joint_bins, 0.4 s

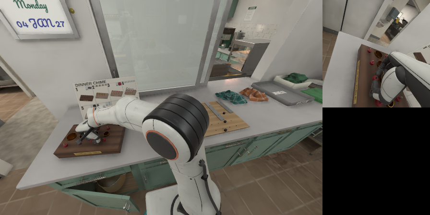R joints -43 14 107 18 24 -39, 489 471 979, 3 5 -100, 56 82 6, 7, tips 24 45 154, 26 83 157, 9 63 93, -14 60 83, -31 58 75. Torso joints 486. Base. Camera 25 140 1563, 75 -17 -64, -21 -98 0

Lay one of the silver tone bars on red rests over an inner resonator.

139 111 133 122 144 122 47 127 117 130 126 141 128 128 127 134 128 126 134 128 126 131 128 128 128 128
